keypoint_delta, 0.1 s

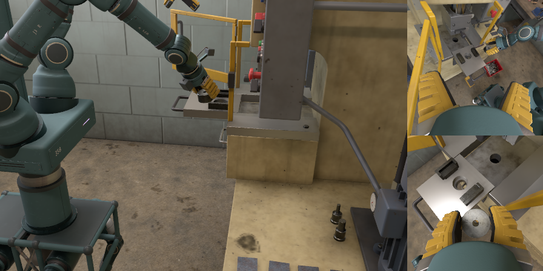R 10 487 1279, 43 81 40, 72 -4 -69, 47. L -72 272 1577, 37 66 -65, -75 -20 -63, 87. Camera 1485, 0 45 89, 100 0 0

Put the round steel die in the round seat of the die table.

R523488543492499500486501524 L500500500497499496504501502
